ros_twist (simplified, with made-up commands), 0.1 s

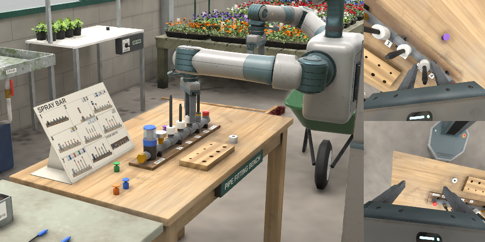R 440 -282 268, 0 0 -100, 0 100 0, 128. L 639 -23 95, 0 0 -100, 70 -71 0, 48. Base. Camera -354 2110 842, 41 -86 -31, -90 -44 0

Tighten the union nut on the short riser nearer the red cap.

right_twist: {linear: {x: 0.000, y: 0.000, z: 0.000}, angular: {x: 0.00, y: 0.00, z: 0.00}}
right_gripper: {position: 0.128}
left_twist: {linear: {x: 0.001, y: 0.005, z: -0.005}, angular: {x: -0.02, y: -0.05, z: 2.15}}
left_gripper: {position: 0.048}
cmd_vel: {linear: {x: 0.000, y: 0.000}, angular: {z: 0.00}}
